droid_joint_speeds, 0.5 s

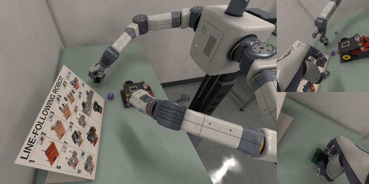R joints 78 23 -93 70 45 -72 83, 710 -147 48, 0 0 -100, 91 -42 0, 12, tips 18 27 107, 17 65 108, 6 44 64, -10 41 57, -21 40 52. L joints 69 67 -70 103 121 -48 -48, 538 209 187, 13 -32 -94, -36 87 -34, 26, tips 15 -26 125, 24 -67 125, 7 -67 126, -10 -40 66, -21 -39 60. Torso joints 721. Base. Camera 646 549 657, -20 -65 -73, -97 25 4

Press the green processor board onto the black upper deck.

[0.12, 0.34, 0.02, 0.65, 0.30, 0.42, -0.88, 1.00, 0.000, 0.000, 0.000, 0.001, -0.002, -0.001, 0.000, 0.001, -0.003, 0.001, 0.002, -0.002, -0.001, 0.002, -0.002, 0.00, 0.00, 0.00, -0.01, 0.00, 0.00, 0.00, 0.73, 0.000, 0.000, 0.000, 0.000, 0.000, 0.000, 0.000, 0.000, 0.000, 0.000, 0.000, 0.000, 0.000, 0.000, 0.000, -0.002, 0.000, 0.000, 0.000]
